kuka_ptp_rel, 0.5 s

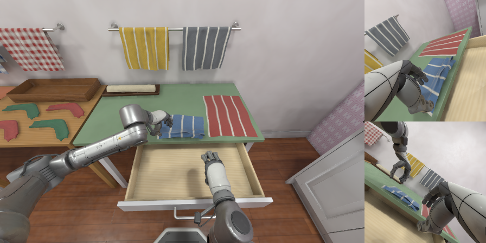R joints -7 30 -63 135 -63 -67 69, 396 -97 897, 65 6 -76, 76 6 65, 46, tips 13 20 134, 25 82 135, 6 82 135, -11 83 131. L joints 36 42 -50 124 29 -69 40, 587 88 903, 11 -7 -99, -81 56 -13, 51, tips 13 -17 134, 25 -85 136, 6 -85 136, -11 -85 132. Torso joints 728. Base. Head 0 46. Camera 134 1 1428, 70 0 -72, 0 -100 0

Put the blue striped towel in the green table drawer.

R: PTP_REL {A1 16.35, A2 6.66, A3 5.25, A4 2.95, A5 34.30, A6 -1.08, A7 -11.50}
R: GRIP(52.0)
R: SET_thumb({thumb_x -0.4, thumb_y -3.5, thumb_z 0.0})
R: SET_index({index_x 0.1, index_y 2.7, index_z 0.2})
R: SET_middle({middle_x 0.0, middle_y 3.4, middle_z -0.1})
R: SET_ring({ring_x -0.1, ring_y 3.7, ring_z 0.0})
L: PTP_REL {A1 9.60, A2 -0.09, A3 -2.37, A4 -11.65, A5 17.91, A6 8.23, A7 -17.26}
L: GRIP(57.2)
L: SET_thumb({thumb_x -0.4, thumb_y 3.5, thumb_z 0.0})
L: SET_index({index_x 0.0, index_y -3.7, index_z 0.0})
L: SET_middle({middle_x 0.0, middle_y -3.6, middle_z 0.0})
L: SET_ring({ring_x 0.0, ring_y -2.5, ring_z 0.0})
